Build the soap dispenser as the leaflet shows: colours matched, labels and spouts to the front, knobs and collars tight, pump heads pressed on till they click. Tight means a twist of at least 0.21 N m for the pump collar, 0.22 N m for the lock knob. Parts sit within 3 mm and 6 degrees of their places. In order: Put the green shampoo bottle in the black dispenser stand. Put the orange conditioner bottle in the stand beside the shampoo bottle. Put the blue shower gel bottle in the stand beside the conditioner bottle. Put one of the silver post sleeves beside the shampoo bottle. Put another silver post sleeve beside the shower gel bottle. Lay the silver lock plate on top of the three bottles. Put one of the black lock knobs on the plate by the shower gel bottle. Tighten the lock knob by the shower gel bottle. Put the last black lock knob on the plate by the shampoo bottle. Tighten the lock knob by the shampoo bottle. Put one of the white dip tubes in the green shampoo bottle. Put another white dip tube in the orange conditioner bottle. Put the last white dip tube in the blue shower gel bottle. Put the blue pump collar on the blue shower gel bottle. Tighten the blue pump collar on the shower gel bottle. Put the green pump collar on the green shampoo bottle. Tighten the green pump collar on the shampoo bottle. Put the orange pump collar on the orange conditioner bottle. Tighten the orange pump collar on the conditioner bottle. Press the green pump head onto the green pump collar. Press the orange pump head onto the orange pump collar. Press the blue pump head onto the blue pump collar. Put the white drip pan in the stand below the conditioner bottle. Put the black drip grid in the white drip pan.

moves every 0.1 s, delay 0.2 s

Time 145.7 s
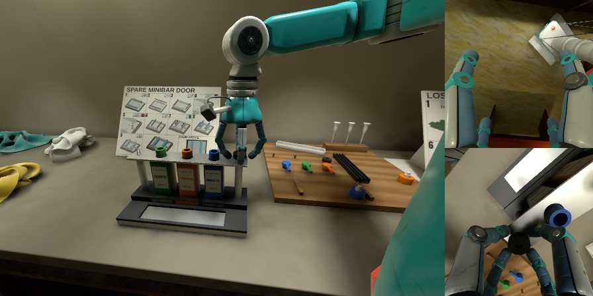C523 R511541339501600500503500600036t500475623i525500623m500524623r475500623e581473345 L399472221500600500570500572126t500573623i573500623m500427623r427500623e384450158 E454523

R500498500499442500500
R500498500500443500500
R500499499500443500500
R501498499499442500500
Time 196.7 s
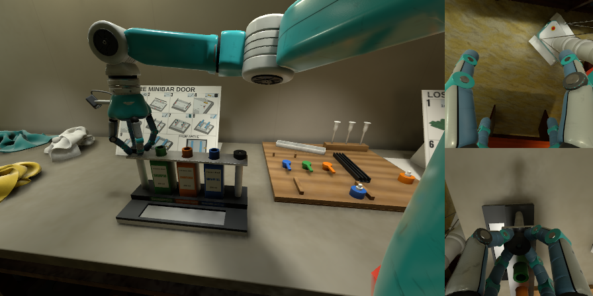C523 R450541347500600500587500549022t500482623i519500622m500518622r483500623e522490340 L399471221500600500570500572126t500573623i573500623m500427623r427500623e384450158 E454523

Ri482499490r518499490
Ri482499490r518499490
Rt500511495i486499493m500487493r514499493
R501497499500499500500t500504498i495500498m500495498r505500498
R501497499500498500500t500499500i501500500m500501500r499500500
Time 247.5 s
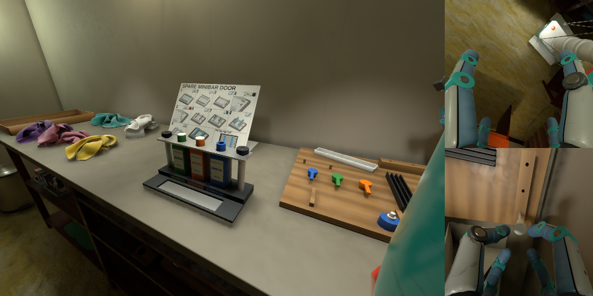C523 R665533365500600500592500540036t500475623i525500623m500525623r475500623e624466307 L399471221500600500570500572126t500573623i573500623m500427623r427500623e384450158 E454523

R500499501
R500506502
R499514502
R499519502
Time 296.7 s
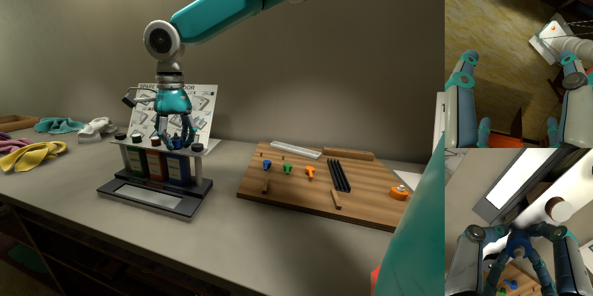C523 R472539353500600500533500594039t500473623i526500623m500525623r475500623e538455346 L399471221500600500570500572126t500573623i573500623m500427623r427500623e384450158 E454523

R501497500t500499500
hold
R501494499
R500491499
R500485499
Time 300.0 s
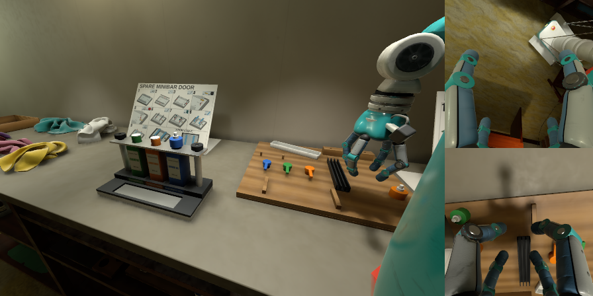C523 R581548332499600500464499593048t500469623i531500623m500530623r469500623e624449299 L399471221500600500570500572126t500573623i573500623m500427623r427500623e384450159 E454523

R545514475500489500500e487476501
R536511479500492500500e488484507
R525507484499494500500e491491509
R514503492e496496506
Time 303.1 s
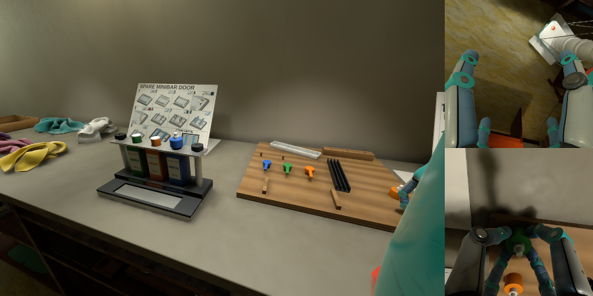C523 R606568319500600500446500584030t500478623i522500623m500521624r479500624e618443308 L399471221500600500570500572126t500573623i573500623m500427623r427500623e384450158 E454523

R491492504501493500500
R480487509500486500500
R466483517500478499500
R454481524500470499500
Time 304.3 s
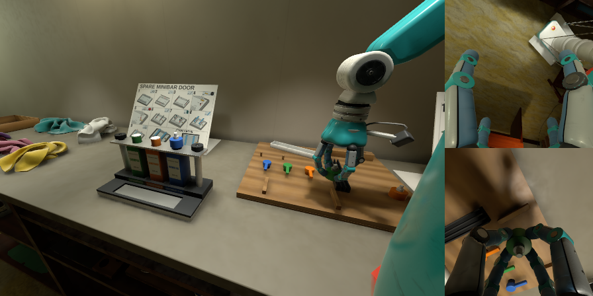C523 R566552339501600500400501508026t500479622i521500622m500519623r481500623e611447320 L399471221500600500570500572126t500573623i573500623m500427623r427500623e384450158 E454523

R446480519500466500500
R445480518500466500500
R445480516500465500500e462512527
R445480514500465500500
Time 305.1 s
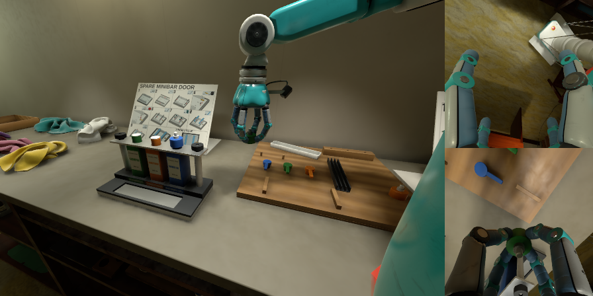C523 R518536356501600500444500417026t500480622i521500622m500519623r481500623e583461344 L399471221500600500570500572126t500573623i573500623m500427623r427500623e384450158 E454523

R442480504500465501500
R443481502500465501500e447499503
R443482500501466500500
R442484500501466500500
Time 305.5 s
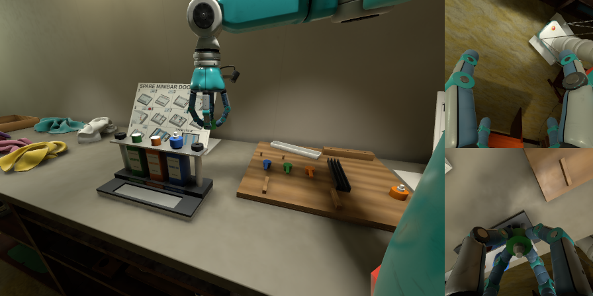C523 R493528359501600500493500400026t500479622i521500622m500519623r481500623e560464349 L399471221500600500570500572126t500573623i573500623m500427623r427500623e384450158 E454523

R441489500500465500500
R442494500500468501500
R445504500500480501500
R451515500501492501500
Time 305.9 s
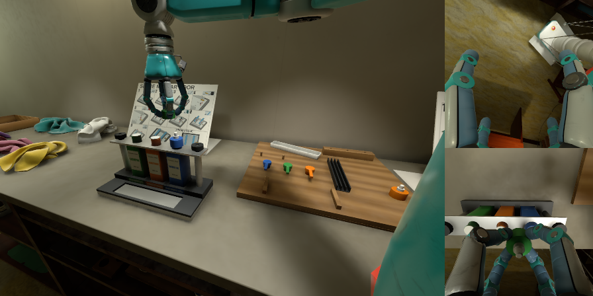C523 R463521360501600500550499413026t500479622i521500622m500519623r481500623e534465347 L399471221500600500570500572126t500573623i573500623m500427623r427500623e384450158 E454523

R468523500
R485523501
R497514501
R501504500
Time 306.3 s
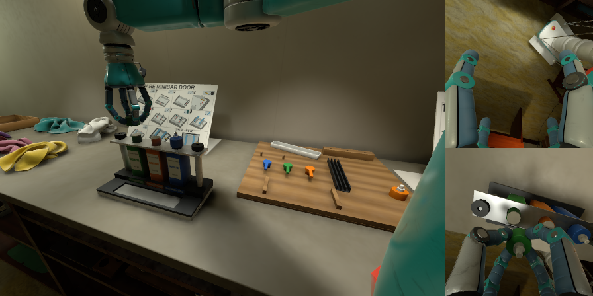C523 R444526360500600499565499424026t500479622i521500622m500519623r481500623e511470337 L399471221500600500570500572126t500573623i573500623m500427623r427500623e384450158 E454523

hold
hold
R501499500i482499491m501482491r518499491
R501499502
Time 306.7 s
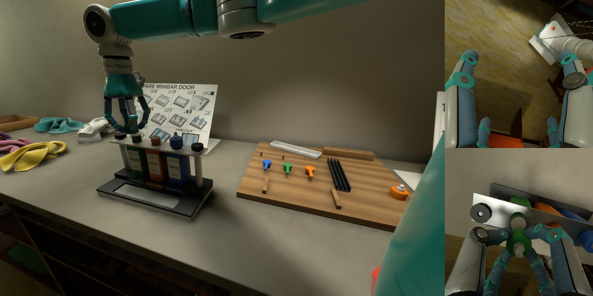C523 R442531360500600500565500424026t500480622i521500622m500519623r481500623e510473336 L399471221500600500570500572126t500573623i573500623m500427623r427500623e384450158 E454523

R501498504
R501498505
R501498505
R501499505
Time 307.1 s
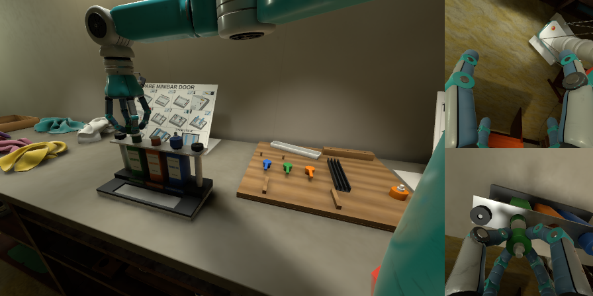C523 R442532361500600500565500424026t500480622i521500622m500519623r481500623e510473335 L399471221500600500570500572126t500573623i573500623m500427623r427500623e384450158 E454523

R501499505
R501501503
R501502500
R501503499
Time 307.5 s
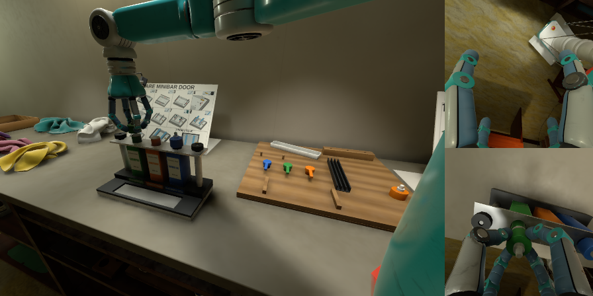C523 R442532364500600500565500424026t500480622i521500622m500519623r481500623e508473335 L399471221500600500570500572126t500573623i573500623m500427623r427500623e384450158 E454523

R501504500
R501504500
R500504499
R500504499
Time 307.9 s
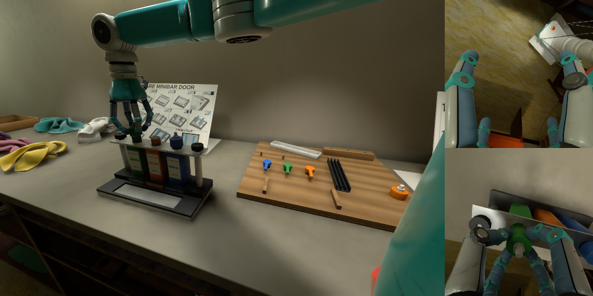C523 R442534364500600500565500424026t500480622i521500622m500519623r481500623e508475334 L399471221500600500570500572126t500573623i573500623m500427623r427500623e384450158 E454523

R501504499
R501498499
hold
hold
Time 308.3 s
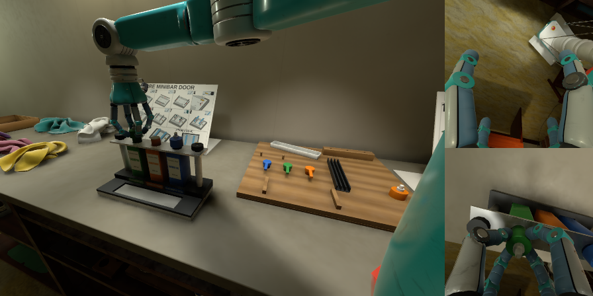C523 R442536364500600501565501424026t500480622i521500622m500519622r481500623e508476334 L399471221500600500570500572126t500573623i573500623m500427623r427500623e384450159 E454523

hold
hold
Ri482499491m501482491r518499491
R501499500500509500500i482499491m501482491r518499491
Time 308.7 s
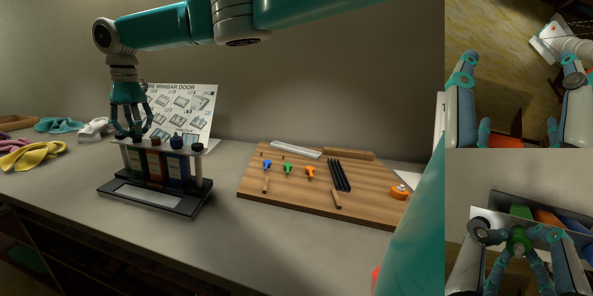C523 R442535364500600500565500424026t500479622i521500622m500519622r481500623e508476334 L399471221500600500570500572126t500573623i573500623m500427623r427500623e384450158 E454523

R501499500500530500500i482499491m501482491r518499491
R501499499500548500500i482499491m501482491r518499491
R501499499500554500500i482499492m501482492r518499492
R501499500500555500500i482499492m501482492r518499492
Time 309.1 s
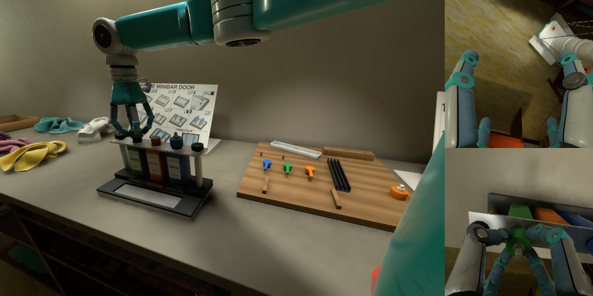C523 R442536364500600500556500417026t500479622i521500622m500519622r481500623e508476334 L399471221500600500570500572126t500573623i573500623m500427623r427500623e384450158 E454523

R501499500500556500500i482499492m501482492r518499492e499498499
R501499499499556500500i482499491m501482491r518499491
R501499499499556500500i482499491m501482491r518499491
R502499499500556499500i482499491m501482491r518499491
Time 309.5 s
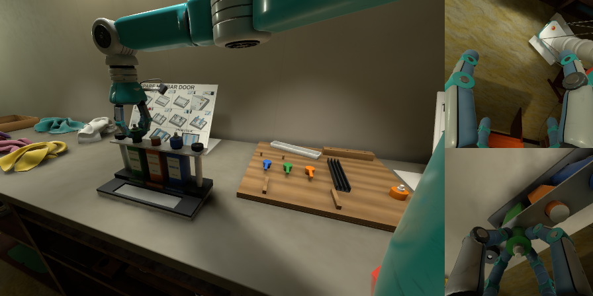C523 R442536364500600501468500405026t500479622i521500622m500519623r481500623e508476334 L399471221500600500570500572126t500573623i573500623m500427623r427500623e384450158 E454523

R502499499500555499500i482499491m501482491r518499491
R502499499500555500500i482499491m501482491r518498491e501498501
R502499499500556500500i482498491m501482491r518498491
R502499499500556500500i482498491m501482491r518498491
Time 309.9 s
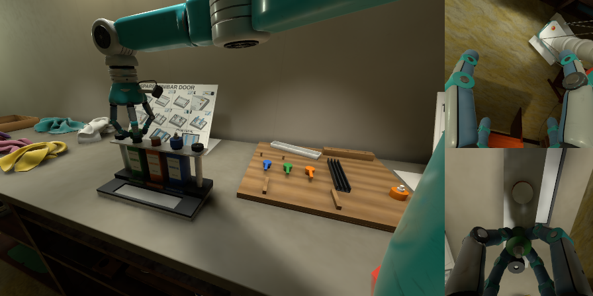C523 R442536364500600500408500460026t500479622i520500622m500519623r481500623e508476334 L399471221500600500570500572126t500573623i573500623m500427623r427500623e384450158 E454523

R502499498500555500500i482498491m501482491r518498491 L501499499
R501499498500555500500i482498491m501482491r518498491
R501499498499556500500i482498491m501482491r518498491e497498500
R501499498499556500500i482498491m501482491r518498491
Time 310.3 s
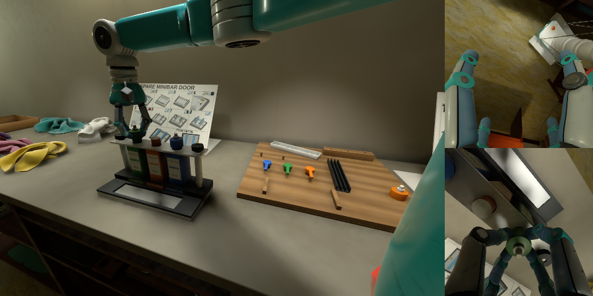C523 R442536364500600501409499541026t500480622i520500622m500519623r481500623e508476334 L399471221500600500570500572126t500573623i573500623m500427623r427500623e384450158 E454523

R501499498500555500500i482498491m501482491r518498491
R501499498500555500500i482498491m501482491r518498491
R501499498500556500500i482498491m501482491r518498491
R500499498499556500500i482498491m501482491r518498491e498498498
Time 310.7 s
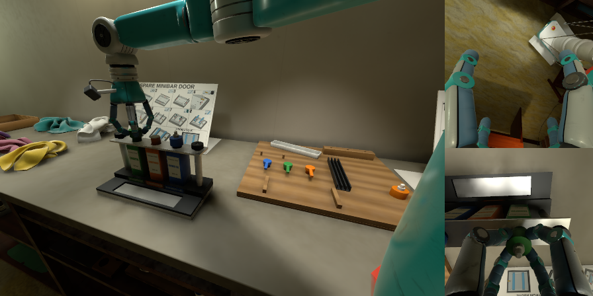C523 R442535364500600501470499595026t500480622i521500622m500519623r481500623e508475334 L399470221500600500570500572126t500573623i573500623m500427623r427500623e384449159 E454523

R500499498500555500500t500513494i482498491m501482491r518498491
R500499499500555500500i482498491r518498491
R501499499500556501500i482498491r518498491
R501499499500556501500i482498491m501482492r518498491
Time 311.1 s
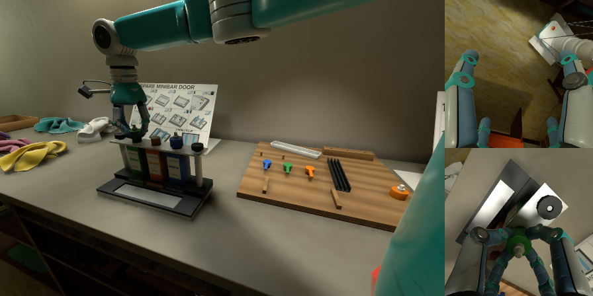C523 R442536364500600500542500591026t500480622i521500622m500519623r481500623e507475334 L399471221500600500570500572126t500573623i573500623m500427623r427500623e384450158 E454523

R501499499500555500500i482498491m501482492r518498491
R501499499500547500500i482498491m501482492r518498491e499497500
R500499500500526500500i482498491m501482491r518498491
Ri482498491m501482491r518498491
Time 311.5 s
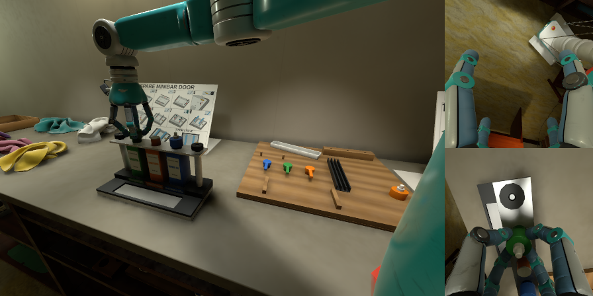C523 R442536364500600500598500520026t500480622i521500622m500519623r481500623e508476334 L399471221500600500570500572126t500573623i573500623m500427623r427500623e384450158 E454523

R501498499i482498491m501482491r518498491
Ri482498491m501482492r518498491
Ri482498491m501482492r518498491
Rt500508496i489499495m500489495r511499495
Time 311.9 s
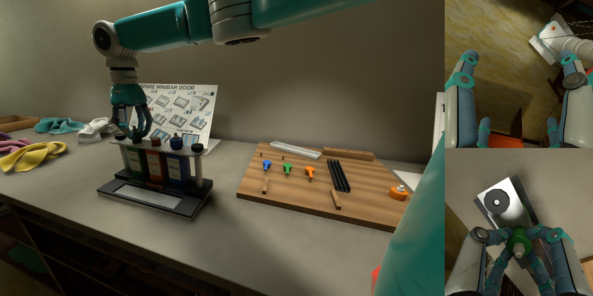C523 R442537364500600500600500497026t500480622i521500622m500519623r481500623e507475334 L399471221500600500570500572126t500573623i573500623m500427623r427500623e384450158 E454523

R500498500500499500500t500501499i498500499m500498499r502500499
R500499500500497500500t500499500i501500500m500501500r499500500
R501499499500495500500t500498500i502500500m500502500r498500500
R501498499500487500500t500497500i503500500m500503500r497500500
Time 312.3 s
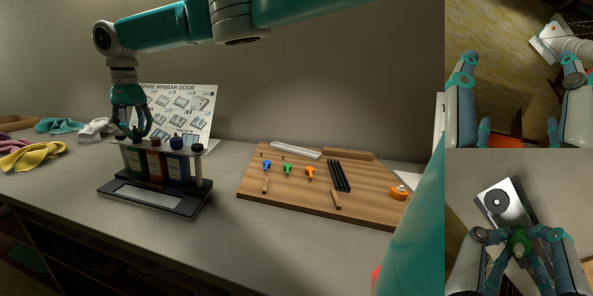C523 R442537364500600500600500499028t500478622i522500622m500520623r480500623e507475334 L399471221500600500570500572126t500573623i573500623m500427623r427500623e384450158 E454523

R501498500500467500500t500496500i503500500m500504500r496500500
R501498500500450501500m500503500r497500500
R501498500500444501500m500504500r496500500
R501498499500443500500i502500500
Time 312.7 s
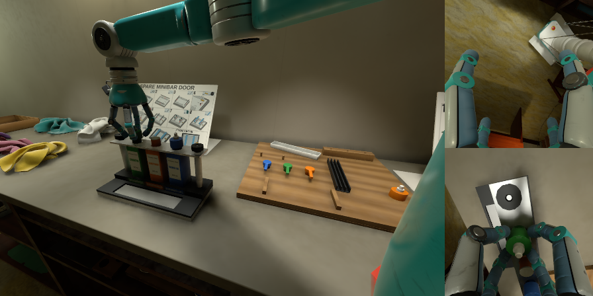C523 R442537364501600500594499534035t500475623i525500622m500523623r477500623e507475334 L399471221500600500570500572126t500573623i573500623m500427623r427500623e384450158 E454523

R500498499500442500500
R500497499500442500500e498498500
R501498499500443500500t500499500r499500500
R501497500500443500500
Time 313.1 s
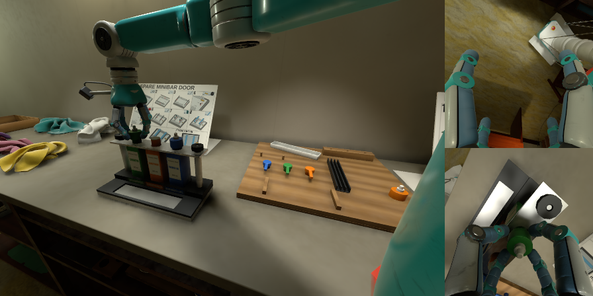C523 R442537364500600500535500594039t500474623i527500622m500526623r474500623e508476334 L399471221500600500570500572126t500573623i573500623m500427623r427500623e384450158 E454523

R500498500500442500500
R500499499500442500500e499499499
R501498499500443500500
R501497500500443501500
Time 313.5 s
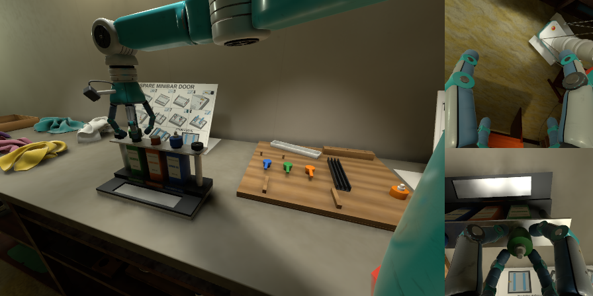C523 R442536364500600500451500587040t500473623i527500622m500527623r473500623e507475334 L399470221500600500570500572126t500573623i573500623m500427623r427500623e384449159 E454523

R501498499500443500500
R501498499500442500500
R500498499500442500500e499499499
R501498500500443500500
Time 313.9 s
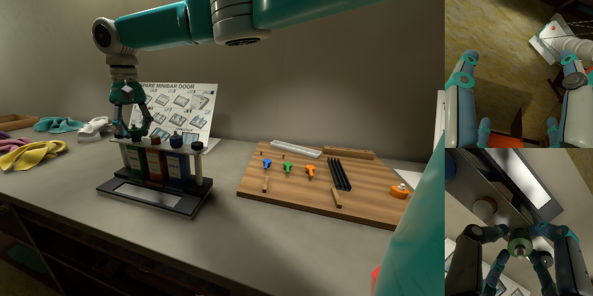C523 R442535364500600500405500531041t500473623i527500622m500527623r473500623e508475334 L399470221500600500570500572126t500573623i573500623m500427623r427500623e384449159 E454523

R500498499500443500500
R501499499500442500500
R501498499500442500500e502498500
R501497500500443500500
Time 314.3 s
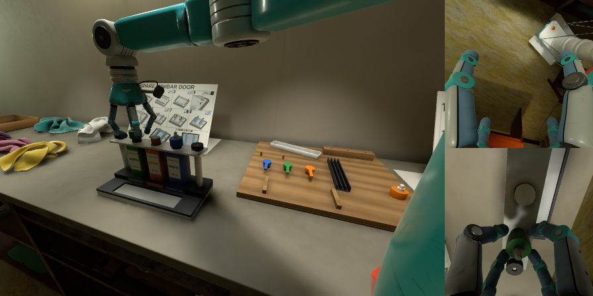C523 R442536364500600500421500438041t500473623i527500622m500527623r473500623e507476334 L399471221500600500570500572126t500573623i573500623m500427623r427500623e384450158 E454523

R500497500500443501500
R500499499500443501500
R501498500501443500500
R501497500501442500500
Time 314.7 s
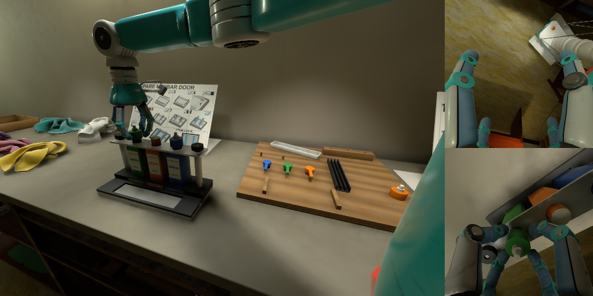C523 R442536364500600500496500400041t500473623i527500622m500527623r473500623e507476334 L399471221500600500570500572126t500573623i573500623m500427623r427500623e384450158 E454523

R501498499500442500500e501497500
R501498499500452500500
R500497500500474500500
R500498499500492500500
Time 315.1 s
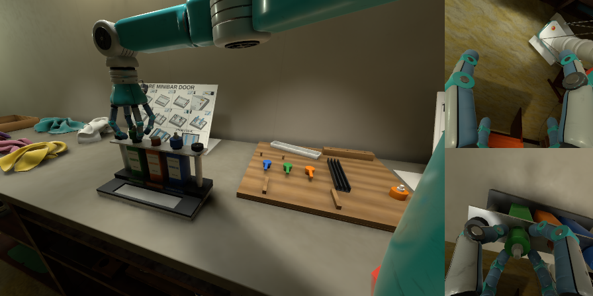C523 R442536364500600500573500431041t500473623i527500622m500527623r473500623e508476334 L399471221500600500570500572126t500573623i573500623m500427623r427500623e384450158 E454523

hold
hold
R501498500500501500500t500504500i497500500m500496500r505500500
R501498500500503500500
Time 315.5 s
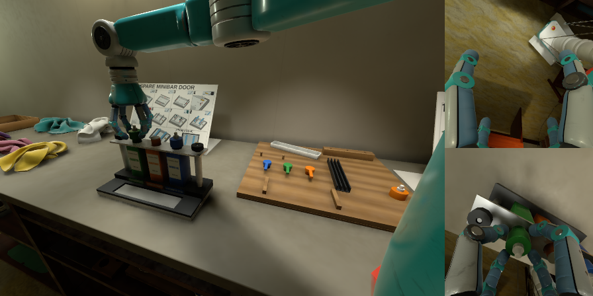C523 R442536364500600500582500442041t500473623i527500622m500527623r473500623e507476334 L399471221500600500570500572126t500573623i573500623m500427623r427500623e384450158 E454523

R501498499500504500500i497500500m500496500r505500500
R501498499500508500500t500504501i497500501m500496500r505500500
R501498499500527500500i497500501m500496500r505500500
R501498499500547500500t500504500i496500500m500496500r505500500
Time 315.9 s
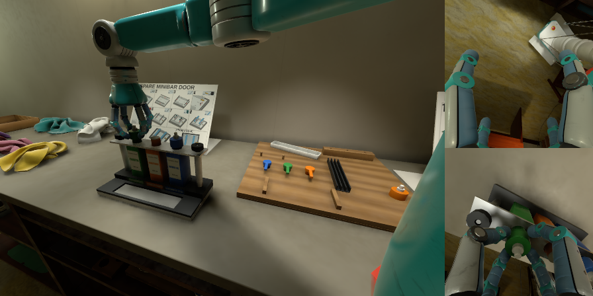C523 R442536364500600500579500438033t500477623i524500622m500523623r478500623e507476334 L399471221500600500570500572126t500573623i573500623m500427623r427500623e384450158 E454523

R501499499500556500500t500500499i499500500m500495500r501500500
R501499500500557500500t500505498i494500498m500495498r506500498e499498500
R501499499500557500500t500511496i487500495m500489495r513500494
R501498500500558500500t500516493i480500490m500483490r520500489
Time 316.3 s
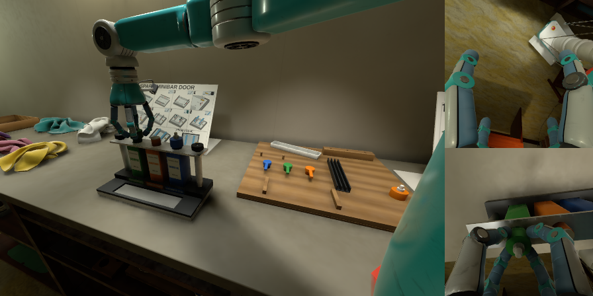C523 R442536364500600500532500405029t500478624i523500624m500520623r480500624e508477334 L399471221500600500570500572126t500573623i573500623m500427623r427500623e384450158 E454523

R501498499500558500500m500482490r521500489
R502498499500558500500r520500489
R502498499500558500500
R502498499500557500500e500497500
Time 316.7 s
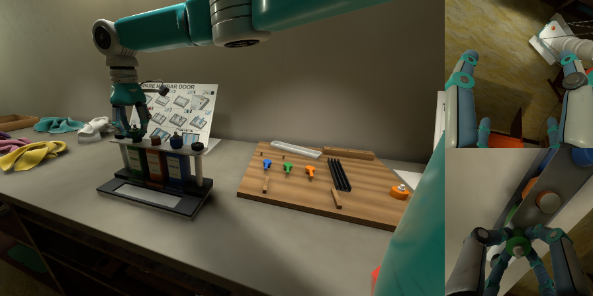C523 R442536364500600500439500420026t500480623i520500623m500519622r481500623e508476334 L399470221500600500570500572126t500573623i573500623m500427623r427500623e384449158 E454523

R502498498500557500500
R502498498500558500500
R502498498499558500500
R501498498499558500500
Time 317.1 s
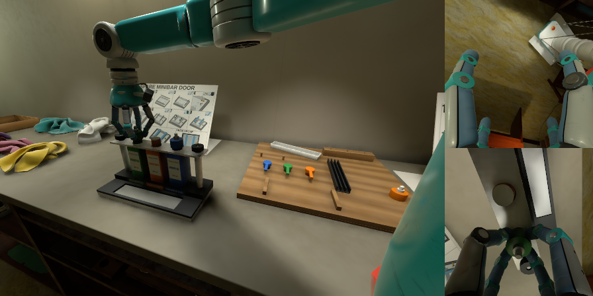C523 R442537364500600501400500495026t500480623i520500622m500519622r481500623e508476334 L399471221500600500570500572126t500573623i573500623m500427623r427500623e384450158 E454523

R501498498500558500500e500498500
R501498498500557500500
R501498498500557500500
R501498498500558500500
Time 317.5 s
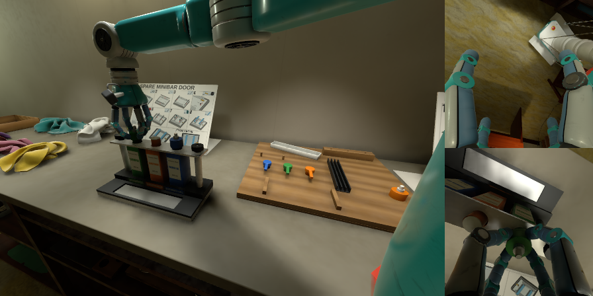C523 R442537364500600501432500573026t500480623i520500622m500519622r481500623e508476334 L399471221500600500570500572126t500573623i573500623m500427623r427500623e384450158 E454523

R501498498500558500500
R500498498500557500500e499497499
R500498498500557500500
R500498499500558501500
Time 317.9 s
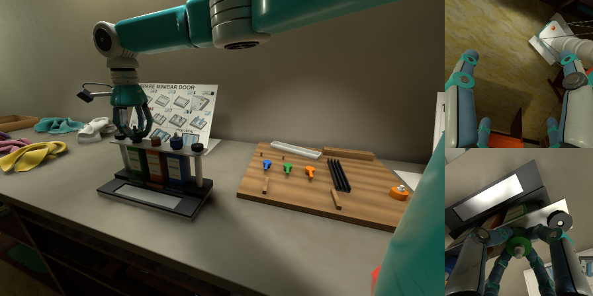C523 R442537364501600500512500599026t500480623i521500622m500519622r481500623e508477334 L399471221500600500570500572126t500573623i573500623m500427623r427500623e384450158 E454523

R501498499500558501500
R501498499500558500500
R501498499500558500500e499496500
R500498499500554500500
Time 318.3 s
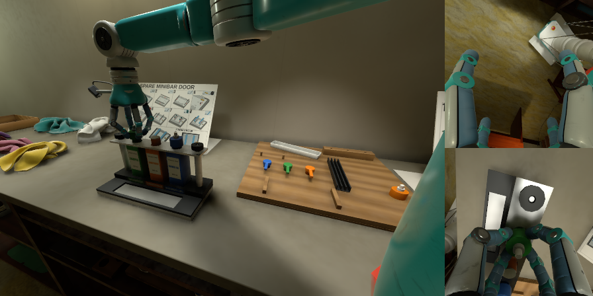C523 R442537364500600500583500555026t500480623i521500622m500519622r481500623e508476334 L399470221500600500570500572126t500573623i573500623m500427623r427500623e384450158 E454523

R501498499500533500500
R501498499500512500500m499482491
Ri482499492m499482491r520499490
Ri482499492m499482491r520499490
